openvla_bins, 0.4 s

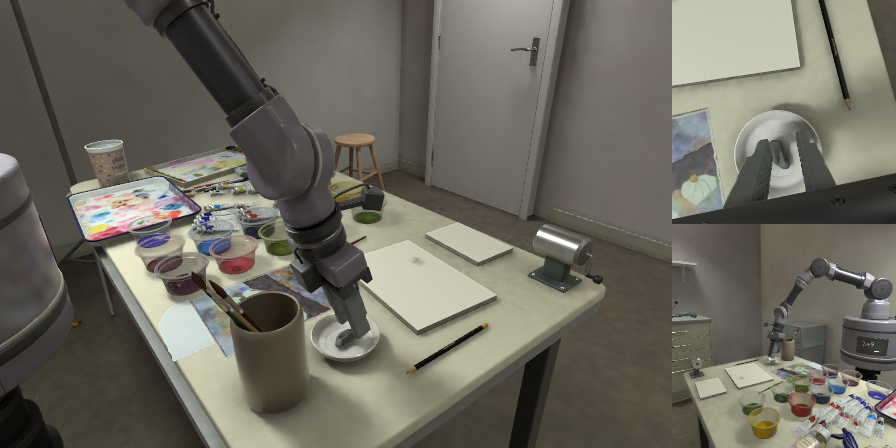R 23 137 595, 28 78 55, 57 33 -76, 28. Camera 430, -4 -90 -43

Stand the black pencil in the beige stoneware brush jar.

177 137 95 143 137 108 65
